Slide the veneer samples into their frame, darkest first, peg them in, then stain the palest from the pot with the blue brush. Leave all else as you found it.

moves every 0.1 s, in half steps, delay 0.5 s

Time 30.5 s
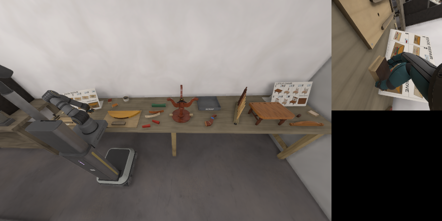C544 R244725500515587546405500530047t513510605i518569605m504569605e257617432

R426526448500484500500
R449536469499490502500
R475530487
R491514496
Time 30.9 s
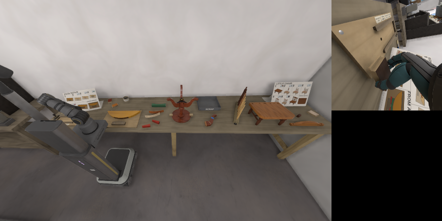C544 R224727487508588548401500516047t513510605i518569605m504569605e254618423

R500502500
hold
hold
hold
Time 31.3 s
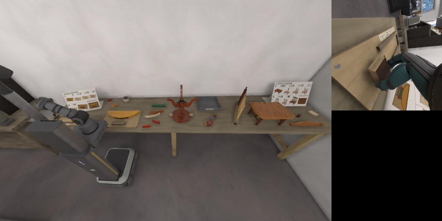C544 R211732478504588548400500507047t513510605i518569605m504569605e250622417

hold
R503498502
hold
R503498502
Re497504490
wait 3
R493510503
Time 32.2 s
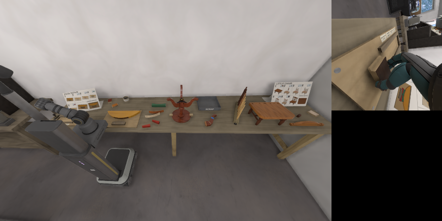C544 R210733477503588548400500507047t513510605i518569605m504569605e248624417

R483520503
R471518504
R463508504
R459500503
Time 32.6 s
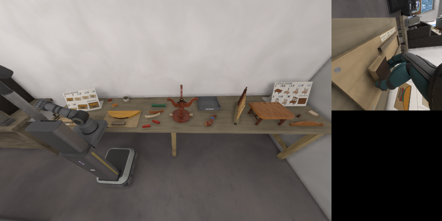C544 R210733478503588548400500507047t513510605i518569605m504569605e248624416

R461500504
R473500503
hold
hold
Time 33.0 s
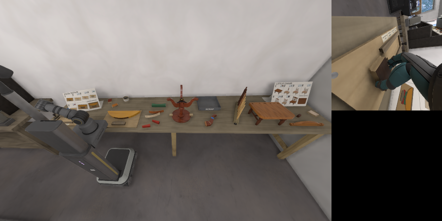C544 R208736478503588548400500507047t513510605i518569605m504569605e246627416

R502498501
hold
R497498500
R479498502
